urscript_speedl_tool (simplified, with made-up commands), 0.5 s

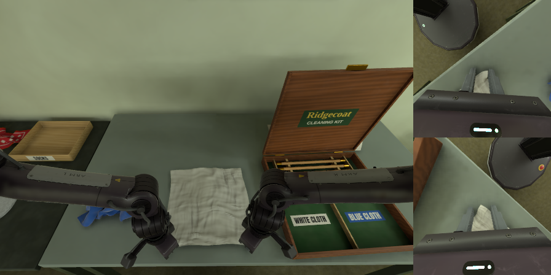R 145 677 197, -1 100 -1, -70 -1 -71, 35. L -133 677 182, 1 100 0, -75 1 66, 26. Base. Head 0 46. Camera 690, 0 72 70, 100 0 0

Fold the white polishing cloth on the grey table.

right: speedl(in_tool([0.000, -0.001, 0.000, -0.02, 0.00, -0.01]), a=5)
right: rq_move(255)
left: speedl(in_tool([0.000, 0.002, 0.000, 0.00, 0.00, 0.01]), a=5)
left: rq_move(237)
set_base([0.000, 0.000, 0.000])
set_head([0.00, 0.00])
